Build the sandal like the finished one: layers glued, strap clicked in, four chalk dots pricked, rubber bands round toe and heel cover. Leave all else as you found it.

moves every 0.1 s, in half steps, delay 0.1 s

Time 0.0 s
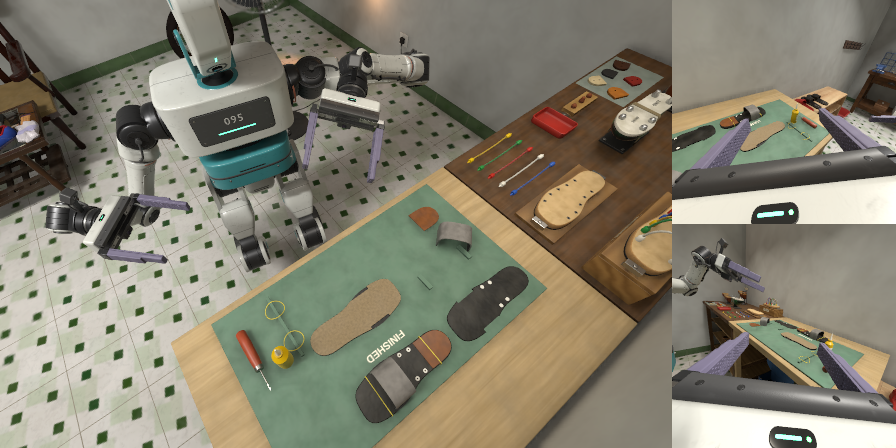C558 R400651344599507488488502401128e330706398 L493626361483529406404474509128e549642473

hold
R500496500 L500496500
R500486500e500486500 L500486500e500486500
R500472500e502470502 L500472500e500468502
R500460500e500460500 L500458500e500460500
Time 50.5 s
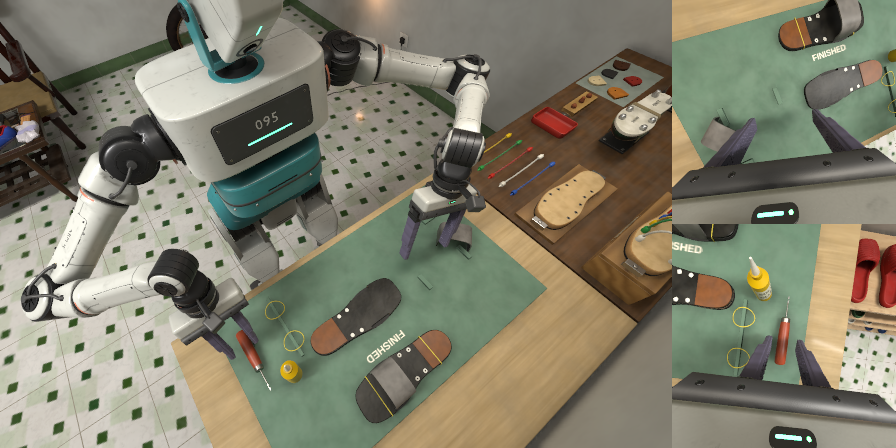C558 R438681287518596476418501442045e356643303 L544671340488596473408480468103e571619429

L571514557492552481500
L573516557492550481500
L571520557494546483500
L560520548495536487500
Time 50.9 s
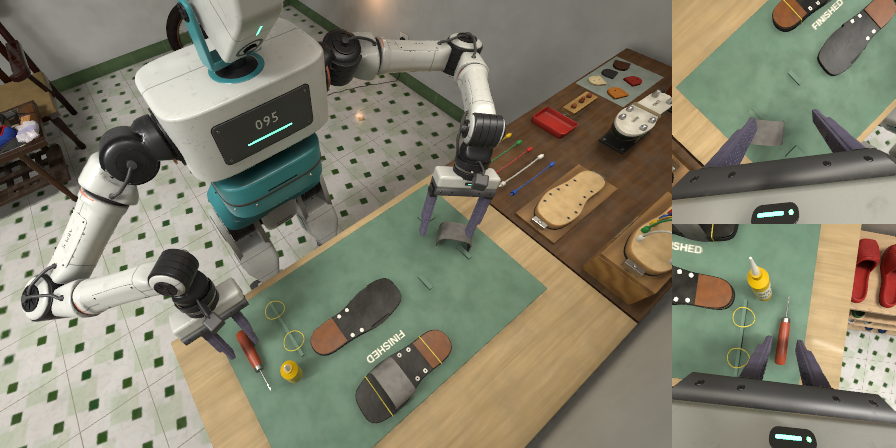C558 R438681287518596476418501442045e356643303 L559674352491595471400492506103e569615447

L543516534497524492500
L522508518499512494500
L508502505
hold
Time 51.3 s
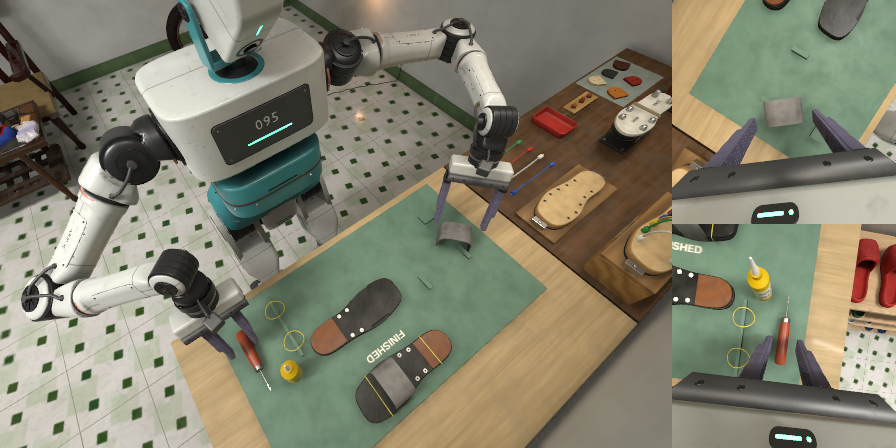C558 R438681287518596476418501442045e356643303 L569677360492595470403500526103e567612455

hold
L500500500
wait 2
L497522494
L495546487
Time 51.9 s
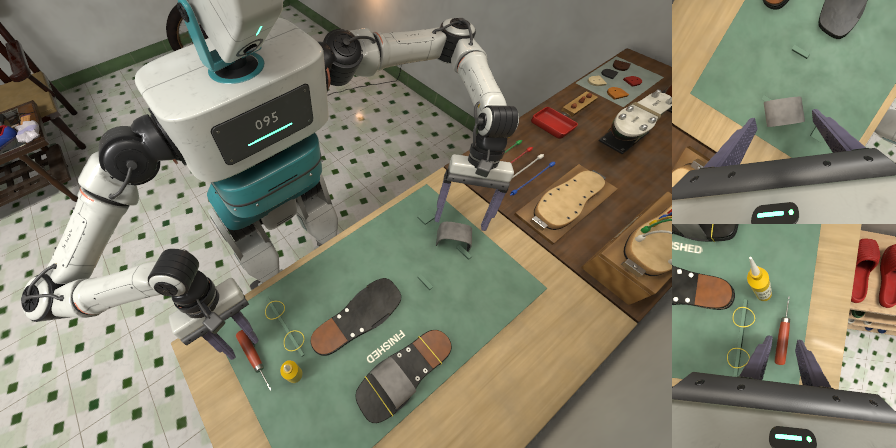C558 R438681287517596476418500442045e356643303 L569677360492595470403500526103e567612455

L495552485
L495544485
L497534488
L499526492
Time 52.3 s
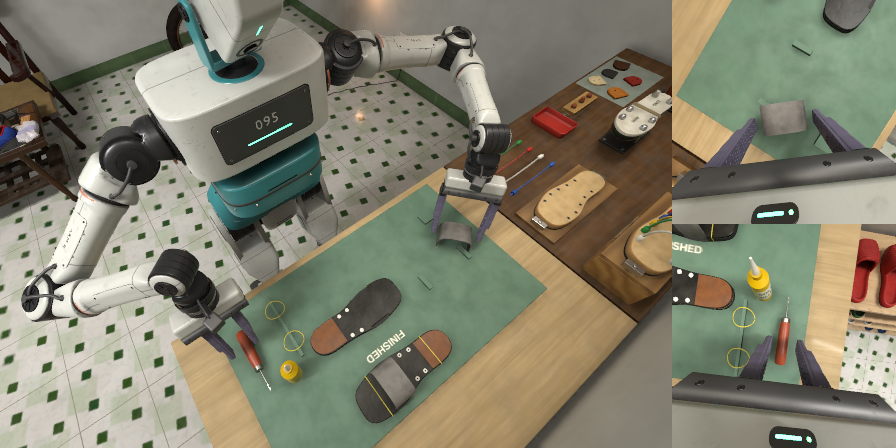C558 R438681287517596476418500442045e356643303 L568686357492595470403500526103e567616452

L498514496
hold
hold
L502500500500500500460
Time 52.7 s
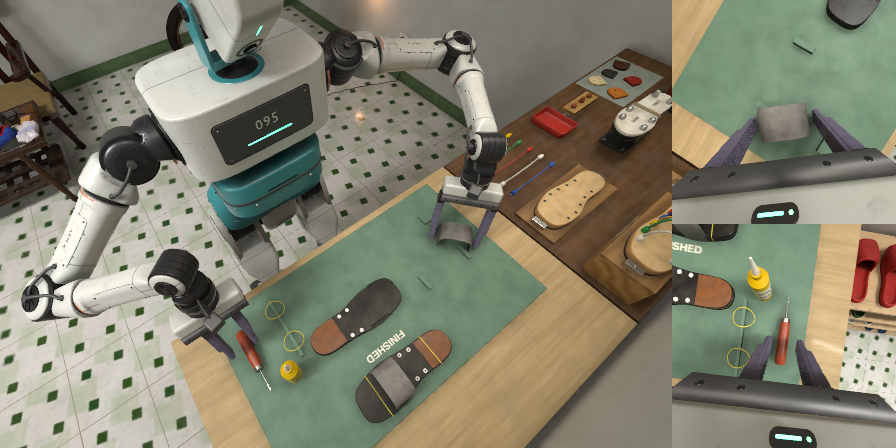C558 R438681287518596476418500442045e356643303 L567691356492595470403500526103e567618450

L502500500500500500460
L500500500500500500460
hold
L500500500500500500460
